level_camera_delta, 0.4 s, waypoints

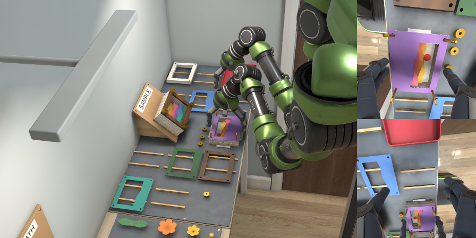R 130 1033 1434, 0 100 0, 97 0 -23, 112, tips 0 -66 145, 12 64 147, -12 64 147. L 90 1082 1262, -1 100 0, -97 -1 23, 112, tips 0 65 146, 12 -64 147, -12 -64 147. Base. Camera 1128, -5 63 77, 100 8 0

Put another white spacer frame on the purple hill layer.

R500500500500500500501t500500500i500500500m500500500 L486456467500500500501t500500500i500500500m500500500 B500500500
